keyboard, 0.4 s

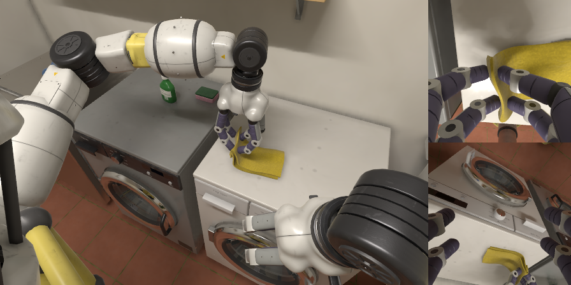R 156 553 221, -1 94 34, -100 0 -4, 149, tips 29 -87 234, 29 87 235, -29 88 235, -29 -88 234. L 59 630 600, -7 100 2, 88 7 -46, 10, tips 29 7 231, 29 -28 232, -29 -8 235, -29 25 232. Camera 704, -3 73 69, 100 4 0

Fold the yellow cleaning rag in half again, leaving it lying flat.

R> a1 L> d36 r21 s14 i5 e1 j14 x10 thumb 0 -1 0 middle 0 1 0
